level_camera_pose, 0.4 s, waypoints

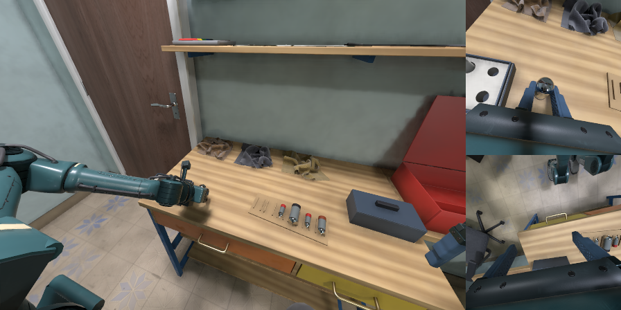R 411 313 115, 0 100 0, -94 0 34, 110. L -120 477 447, 24 70 67, 94 0 -34, 29. Base. Head 20 34. Camera 1311, 0 56 83, 100 0 0
R603578279500600500406500534110 L470619362524570567594500466029 B500500500 E500500

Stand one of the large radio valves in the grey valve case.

L470613362524571567594500466027
